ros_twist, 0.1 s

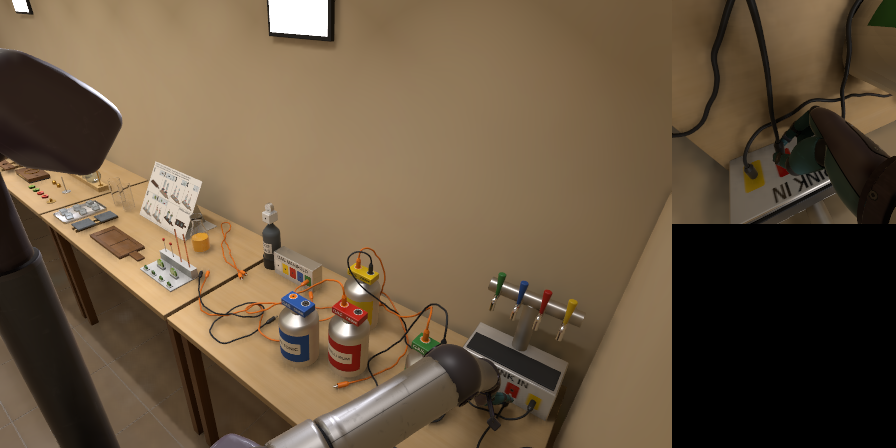R 783 -173 833, 71 -54 -45, -2 62 -79, 3, tips 15 35 125, 15 60 126, 7 45 62, -10 44 55, -22 42 50. Base. Camera -100 -256 1809, 68 54 -49, 63 -78 1

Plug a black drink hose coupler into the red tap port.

twist: {linear: {x: 0.010, y: 0.002, z: 0.000}, angular: {x: 0.00, y: 0.00, z: 0.00}}
gripper: {position: 0.000}
thumb: {thumb_x: 0.000, thumb_y: 0.000, thumb_z: 0.000}
index: {index_x: 0.004, index_y: -0.016, index_z: -0.001}
middle: {middle_x: 0.000, middle_y: 0.000, middle_z: 0.000}
ring: {ring_x: 0.000, ring_y: 0.000, ring_z: 0.000}
little: {little_x: 0.000, little_y: 0.000, little_z: 0.000}
cmd_vel: {linear: {x: 0.000, y: 0.000}, angular: {z: 0.00}}
